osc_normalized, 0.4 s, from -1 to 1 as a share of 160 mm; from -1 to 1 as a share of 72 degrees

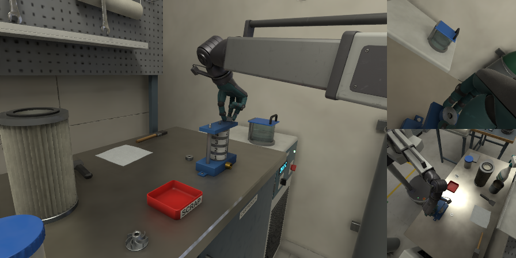R 740 -300 162, -1 1 -100, -12 -99 -1, 18, tips 16 31 121, 23 63 122, 5 65 122, -9 30 75, -17 31 65. Base. Camera 330 340 319, 64 -72 -26, -74 -67 4

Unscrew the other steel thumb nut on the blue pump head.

[-0.009, 0.001, 0.000, 0.002, 0.000, 0.664, 0.92, -0.002, 0.033, -0.019, -0.003, -0.023, -0.008, 0.000, -0.022, -0.009, 0.001, -0.007, -0.026, 0.001, 0.000, -0.033, 0.000, 0.000, 0.000]
